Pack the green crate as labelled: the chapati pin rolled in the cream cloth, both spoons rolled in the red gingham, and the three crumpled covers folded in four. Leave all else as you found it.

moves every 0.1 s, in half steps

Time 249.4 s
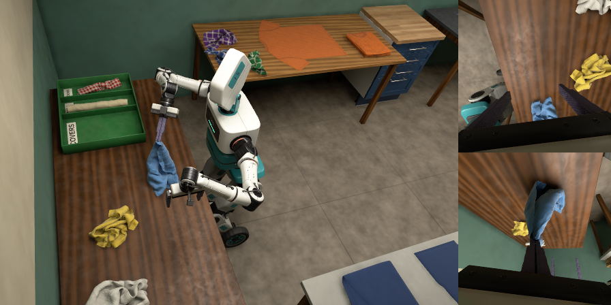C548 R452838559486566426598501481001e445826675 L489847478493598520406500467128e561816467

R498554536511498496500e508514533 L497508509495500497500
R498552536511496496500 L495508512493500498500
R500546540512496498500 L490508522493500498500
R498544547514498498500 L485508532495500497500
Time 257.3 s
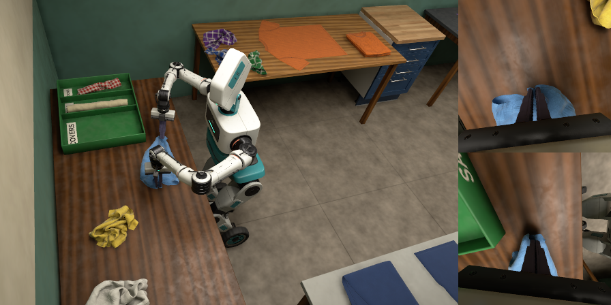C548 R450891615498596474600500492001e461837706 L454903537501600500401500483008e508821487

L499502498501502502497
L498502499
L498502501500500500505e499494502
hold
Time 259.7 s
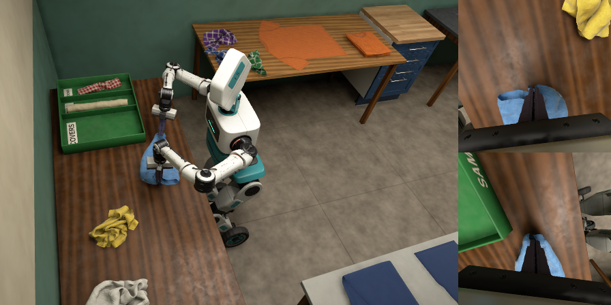C548 R448882613488597481598509483001e456833700 L454891537493600498402492481002e511816486

R494470494507508508500 L500458500498498507500
R494472494507508508500 L502460499498496507500e512472498
R496472493507508508500 L501460498498496507500
R496470493507508508500 L502460499497498505500
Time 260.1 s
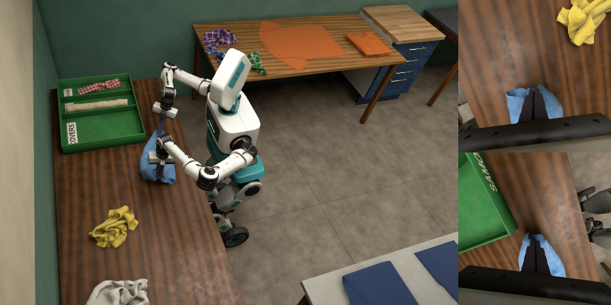C548 R447875611480597487596516478001e452829693 L454882537487599496403487479002e514810485

R494470494507508508500 L502460499497498505500
R494468494507510508500 L499458498498496507500
R491458492500510508500 L501450496497496511500
R486446490493510511500e501468496 L500440494496498516500
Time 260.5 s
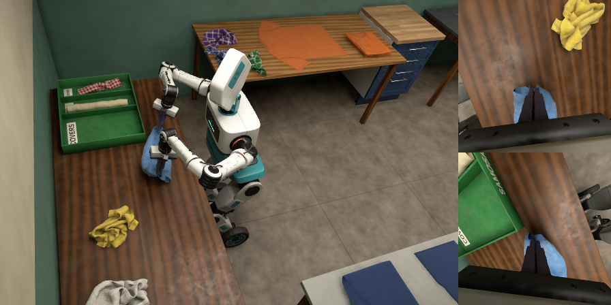C548 R445867610473596490593523471001e450824687 L454871536480598493405479477002e517806484

R486440490489510512500e508454506 L498436494495498516500
R486440490489510512500e510454505 L498436492494498514500
R484442490489510512500e507468502 L500438492496498514500
R484442490489510512500e506474498 L500438492496498516500
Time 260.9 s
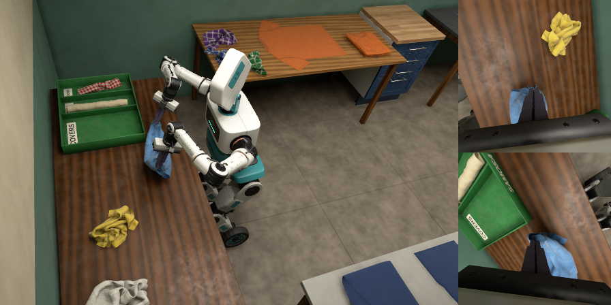C548 R442853607464592484588528461001e451816688 L454857534469594490408467477002e522800483

R486440490489510512500e505472496 L498436492496498516500
R486438490489510512500e510462499 L498436492496498516500
R484440490488512510500e515456502 L500436492495498516500
R484440490488512510500 L500436492495498516500
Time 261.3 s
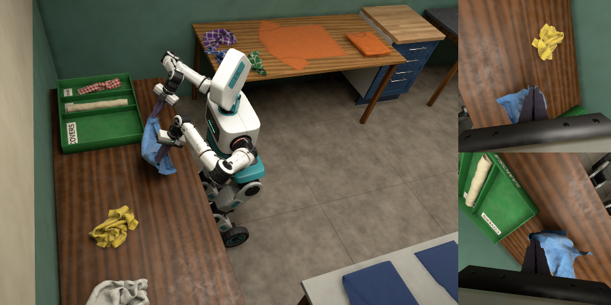C548 R439840605455587480582531451001e454808688 L454842533457589486414455477002e527795483

R484440490489510512500 L498434492496496516500
R485440492489510512500 L498436492496496516500e524476503
R487438491489510512500e511468495 L500436492495498516500e524476503
R486438490491510511500e518456499 L500436494495498516500e522480504
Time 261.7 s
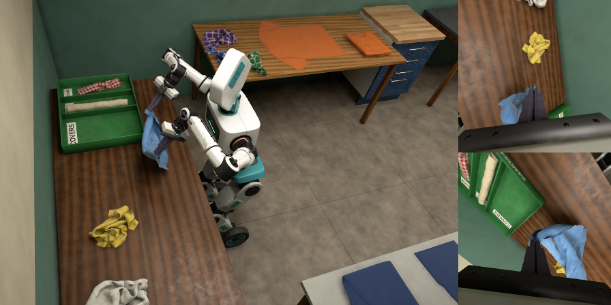C548 R436826603446581477575534443001e455801686 L454828531447583482420444477002e532790484

R484440490491510511500e518460497 L500436492496498516500e520482504
R485440492489510512500 L500436492496498516500
R485440492489512512500 L500434492495498516500
R485438492489512512500 L500434492495498516500
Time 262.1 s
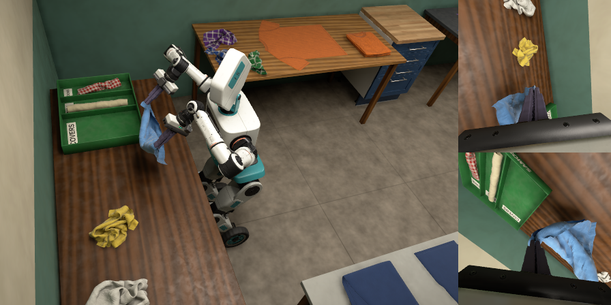C548 R432812601437574476567535434001e458794684 L454813529438575479428434477002e536786485

R487438491489510512500 L500434492496498516500
R487440491489510512500e519468494 L500434494496498516500
R485438492489510512500e527460498 L500436492495498516500
R487442491489510512500e521468494 L500438494495498516500
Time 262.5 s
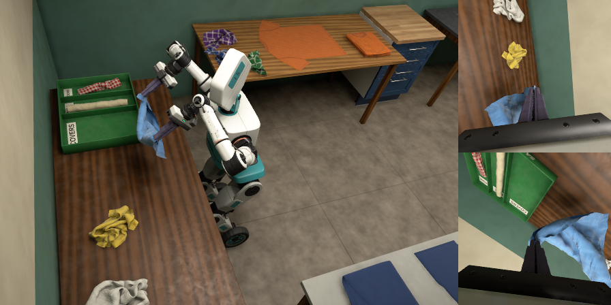C548 R429798599429566475558534426001e462787683 L454798527429566475437425479002e539783486

R493466496 L501462496
R498490499499502502500
hold
hold
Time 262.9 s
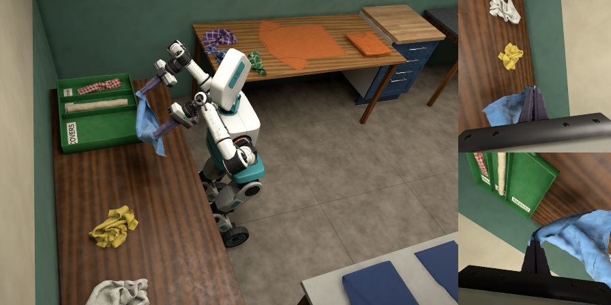C548 R429796599428564475556534425001e463785682 L454795527428565475439424479002e540782486

hold
hold
hold
hold
hold
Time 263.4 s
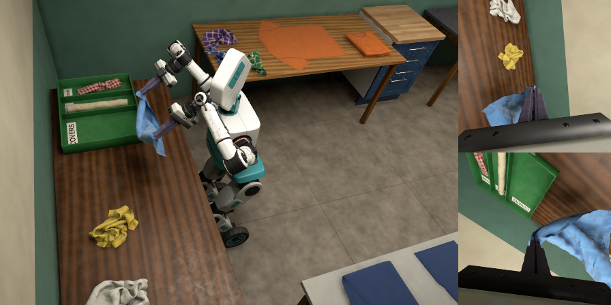C548 R429796599428564475556534425001e463785682 L454795527428565475439424479002e540782486

R492508507 L497508490
R485516511 L496516480
R483520513 L495520476
R483520513 L497518476
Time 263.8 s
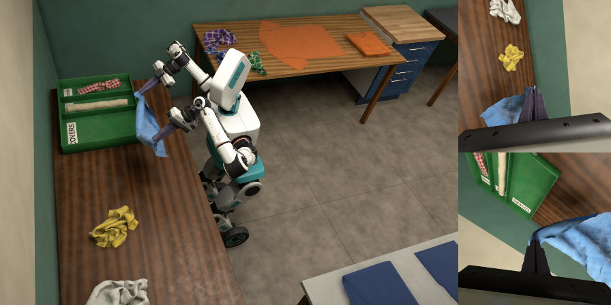C548 R426799601428564475556534425001e463788684 L453799523428565475439424479002e541785484

R484518515 L497518478e514512485
R484518515 L497518478
R483518513 L497518476
R483518513 L495518476
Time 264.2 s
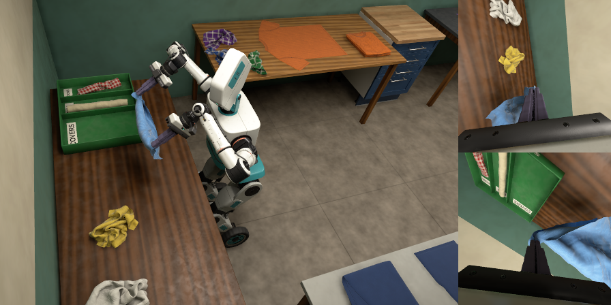C548 R422803604428564475556534425001e462792688 L452803518428565475439424479002e543788481

R483518513 L495518478
R483520513 L497518478
R483520513 L497518476
R485516513 L497518478
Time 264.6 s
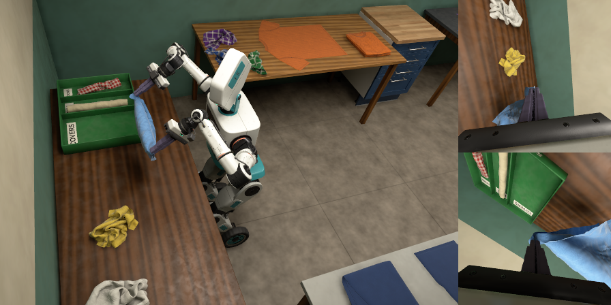C548 R418807607428564475556534425001e461795692 L451807513428565475439424479002e545792478

R490510509 L498510486
hold
L502500499500498500500
hold
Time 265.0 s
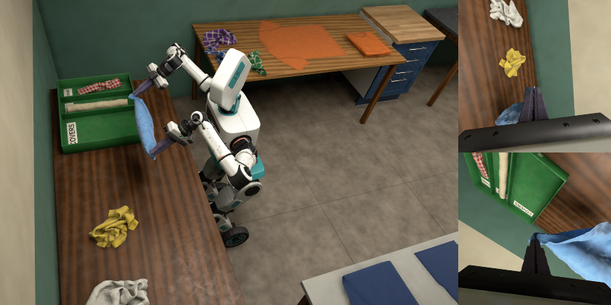C548 R417808608428564475556534425001e461797693 L451808512428565475439424479002e546793477

L500500500
hold
hold
hold
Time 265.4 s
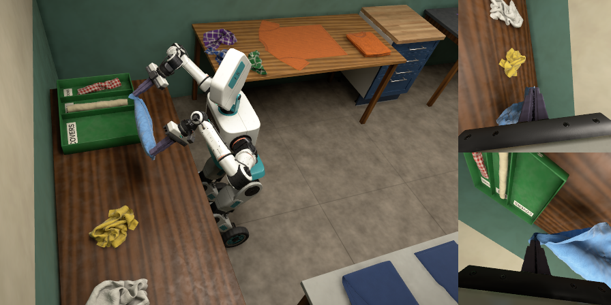C548 R417808608428564475556534425001e461797693 L451808512428565475439424479002e546793477

hold
hold
hold
hold
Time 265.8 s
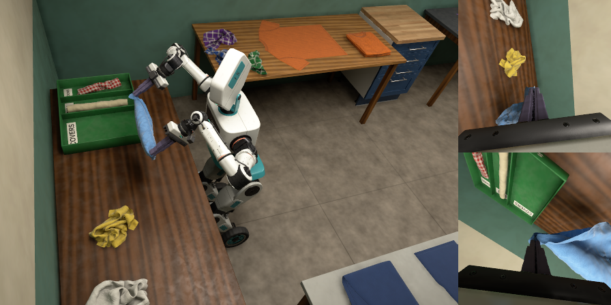C548 R417808608428564475556534425001e461797693 L451808512428565475439424479002e546793477

hold
hold
hold
hold
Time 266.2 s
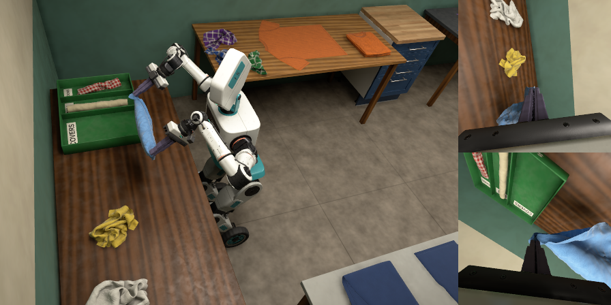C548 R417808608428564475556534425001e461797693 L451808512428565475439424479002e546793477

hold
hold
hold
R520514502502500493500 L519514500503500495500
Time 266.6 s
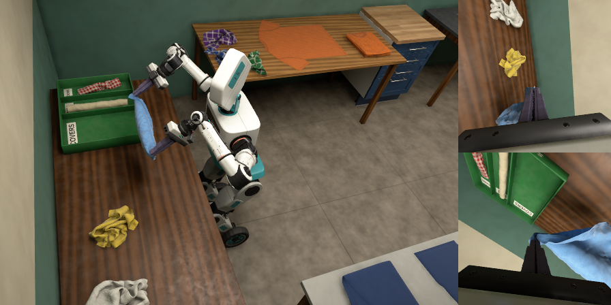C548 R418809608428565475557533425001e461797693 L452808512428565475439424478002e546793477

R539528503505500488500 L538528501505500488500
R547532502506500486500 L546532501504500484500
R544532501505500484500e503492495 L546532501504500484500
R543532504505502484500e503490495 L544532501505500484500
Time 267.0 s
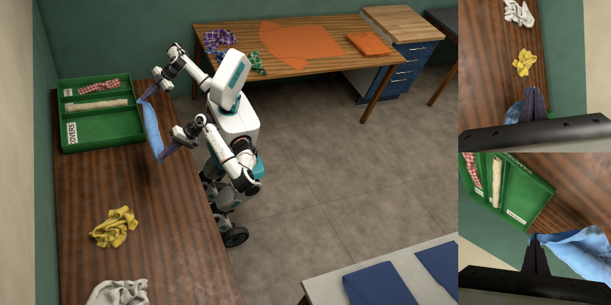C548 R428816609436574477560530426001e461796692 L462816512436573477431432476002e549795475

R545532503506502486500 L544532501505498484500
R547532502506500486500 L545532503505498484500
R545534503505500484500 L545532503505500484500e519506494
R544532501505500484500 L544532501505500484500
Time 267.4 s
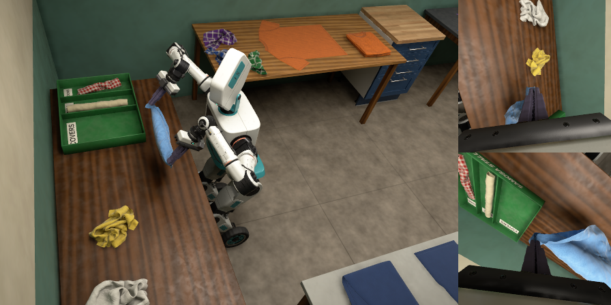C548 R438823609445581481563526427001e461795691 L472823513445581481423442473002e553797473

R545532503505500484500 L546530501505500484500
R545532503505500484500 L544532501505500484500
R545530503505500484500 L544530501505500484500
R547530502505500484500 L545530503505500484500
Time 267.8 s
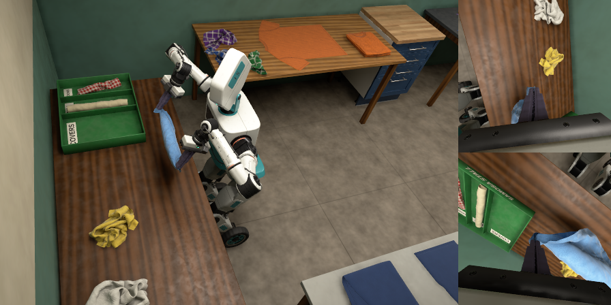C548 R448830610455588484566521428001e460795689 L482830513455588485417453471002e556800472

R542530502506500486500 L542530502504500486500
R523528499 L523530499501500491500
R502528499501500496500 L503528497
R491528499e500508506 L493526498
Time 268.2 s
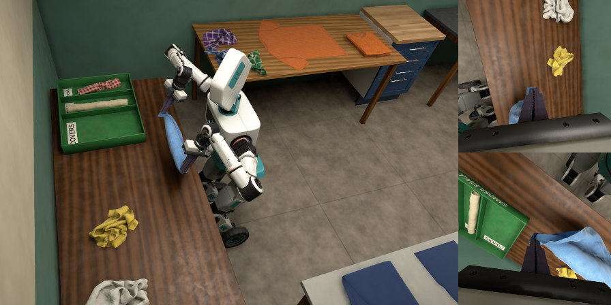C548 R452836609460591486567518428001e459796688 L486836513460591486414458471002e558803470

R491526499e499506504 L491526499
R493524498 L493526498
R491526499 L493526496
R484530496 L483528493
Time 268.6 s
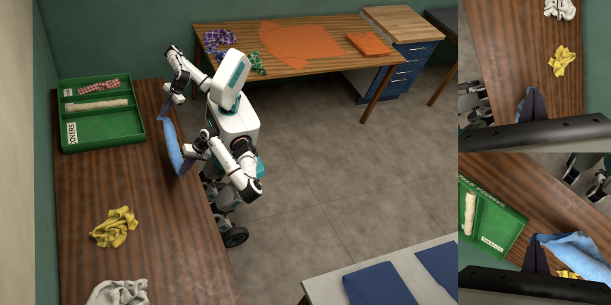C548 R450842609460591486567518428001e458798689 L484842512460591486414458471002e558806469

R476530491 L476530491
R472532490 L472532490
R472532492 L472532490e494504500
R472532492 L472532490
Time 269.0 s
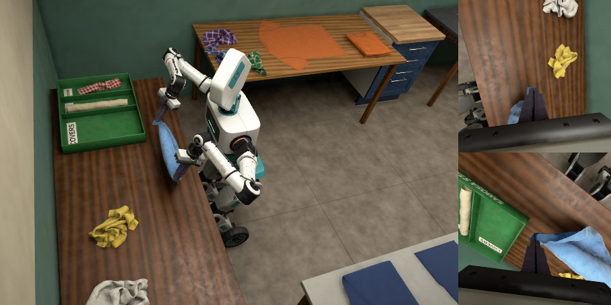C548 R444849607460591486567518428001e456802688 L477849510460591486414458471002e556808469

R472532492501500502500 L472530490
R472532490 L472532490
R472532490 L474532489
R472532492 L474532491
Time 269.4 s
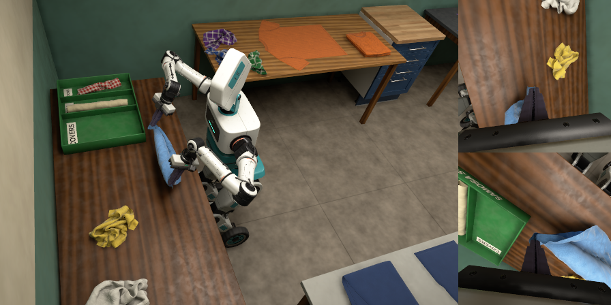C548 R437857604460590486567519428001e454807687 L471857508460591486414458471002e553810468

R472530492 L472530490
R472530492 L472530490
R474532489 L474532489
R474532489e494510494 L474532489
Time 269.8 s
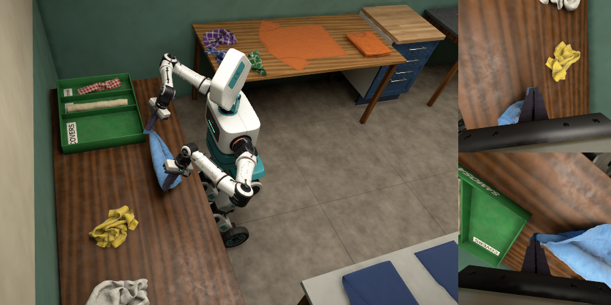C548 R431864602460591486567519428001e452811686 L465864506460591486414458471002e550812468

R472532492 L472532490
R472532492 L472532492
R472532490 L472530492
R470532490501500496500 L471530488501498498500
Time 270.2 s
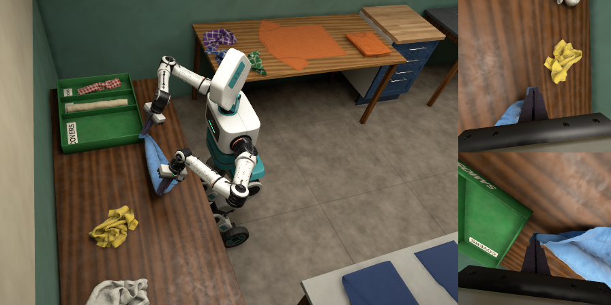C548 R425871600460591486567518428001e450814685 L459871504461591486414458470002e546814468

R470532490504500493500 L469532488504498493500
R470532490503500491500 L469532488503500491500e471500507
R469530488501500491500 L469532488501500491500e467496510
R467530489504500493500 L469530488501500491500
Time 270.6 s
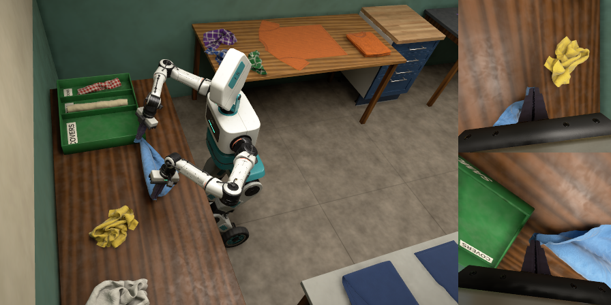C548 R418878598467594488568515429001e448817681 L452878501467594488411465469002e539814470

R467532489504500493500 L467530489504500493500
R469532488501500491500 L469532488504500493500
R470530490501500491500 L469532488501500491500
R468532491504500493500 L469532488501500491500
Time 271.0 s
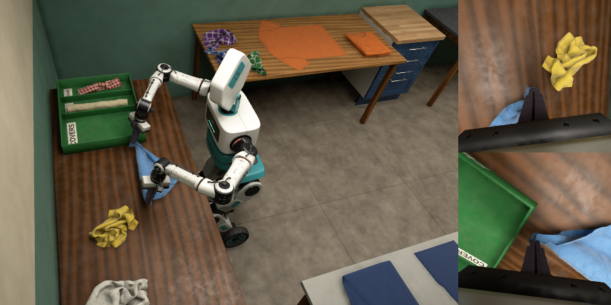C548 R411885595474596491569512429001e446821675 L445885499474596490409472468002e531816473

R467532489504500493500 L469532488503500491500
R469530488504500493500 L469530488504500493500
R469530488502500493500e494506468 L467530489502500493500
R469532488501500491500e494512468 L469530488501500491500e462512520
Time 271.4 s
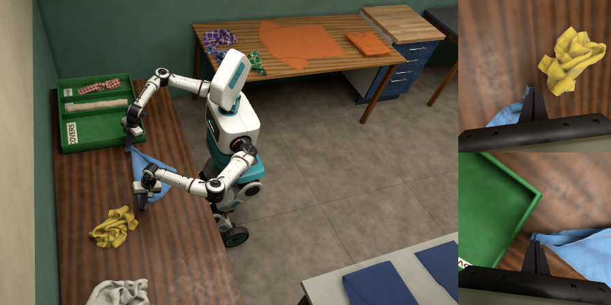C548 R404893593480598493570509429001e444823668 L438892496481598493407480468002e523819476

R470528490502500493500e494516468 L472528490501500491500e461506522
R482518495503500495500 L481518493
hold
hold
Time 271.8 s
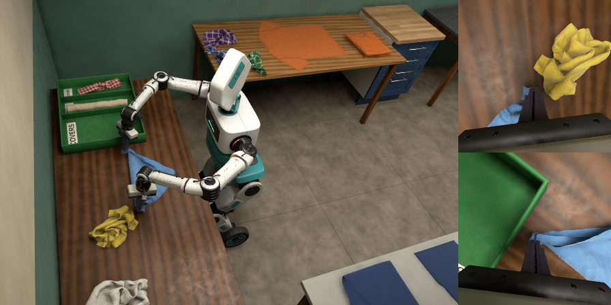C548 R401896592484599495571507429001e443826663 L434896495484598494407482468002e517821480

hold
hold
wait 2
R500500500500500500539
hold
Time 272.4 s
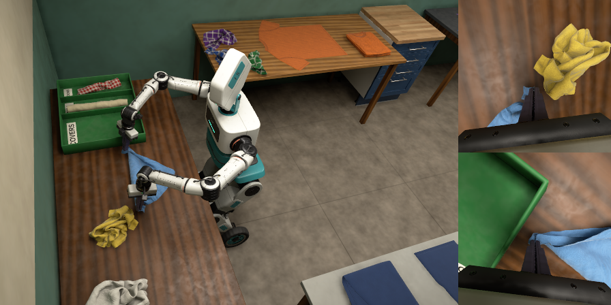C548 R401896592484599494570508429005e443826663 L434895495483598494407482468002e518821479

hold
hold
hold
hold
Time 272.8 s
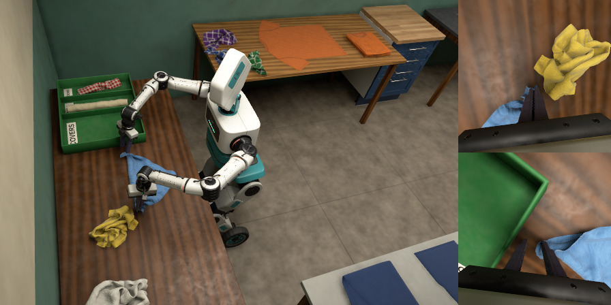C548 R401896592484599494570508429040e443826663 L434895495484598494407482468002e518821479

hold
hold
hold
R500476500500500500510
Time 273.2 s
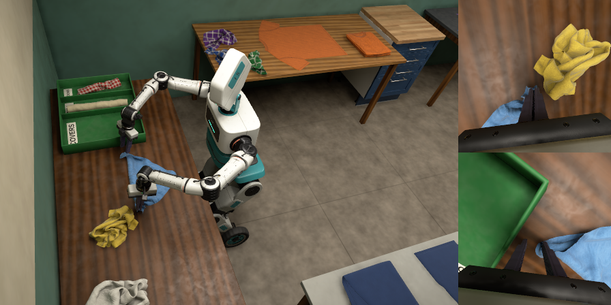C548 R401895592484599495570508429040e443826663 L434895495483598494407482468002e518820479

R500450500500500500520
R500442500
R506448498
R539464484501498498500
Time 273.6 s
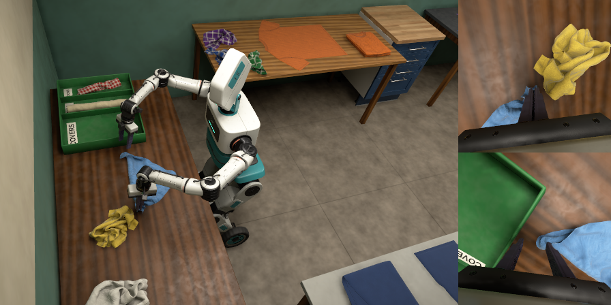C548 R402883591484599494570507429060e444821663 L434895495484598494407482468002e518821479

R574480469503496495500e503478491
R587488463503494495500
R588490465502494493500
R589490464502496493500
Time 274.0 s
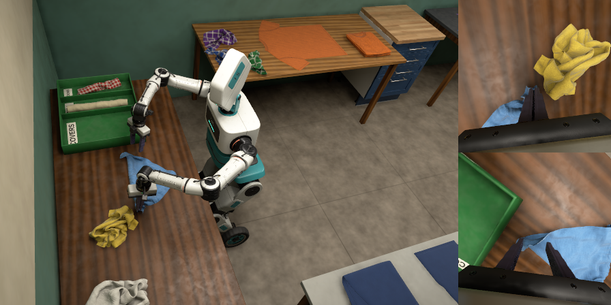C548 R421880583488599496574506433060e444817660 L434895495484598494407482468002e518821479

R589490464502496493500
R589488462502494493500
R589488464504494493500
R589488464504496493500e506482456
